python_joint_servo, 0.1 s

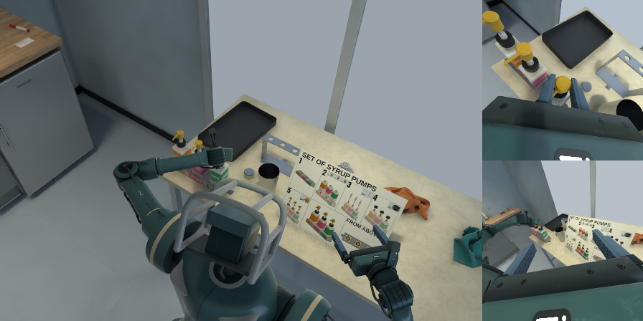R joints 30 56 32 143 -76 78 16, 320 -211 444, 64 73 -23, 75 -67 -3, 110. L joints 71 72 -70 117 -140 85 78, 514 416 208, 60 42 -68, 57 -82 -2, 28. Torso joints 383. Base. Camera -378 -313 1420, 55 39 -74, 58 -81 1
right.servo_j([0.515, 0.974, 0.561, 2.491, -1.319, 1.356, 0.285])
right.gripper.move(0.110)
left.servo_j([1.246, 1.260, -1.225, 2.038, -2.448, 1.482, 1.360])
left.gripper.move(0.028)
torso.move(0.383)
base.move(0.000, 0.000, 0.000)

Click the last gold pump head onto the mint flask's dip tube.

left.servo_j([1.232, 1.262, -1.234, 2.047, -2.474, 1.476, 1.376])
left.gripper.move(0.043)
